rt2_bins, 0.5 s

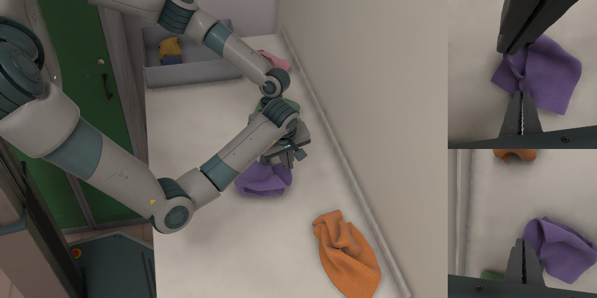R 667 -130 84, 24 17 -96, -97 4 -24, 3. L 633 -48 29, -14 -22 -97, -96 -23 18, 4. Base. Camera 258 -855 1029, 20 65 -73, 95 -30 -1

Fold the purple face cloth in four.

0 124 104 146 143 134 72 255 124 133 156 135 104 123 242 128 128 128
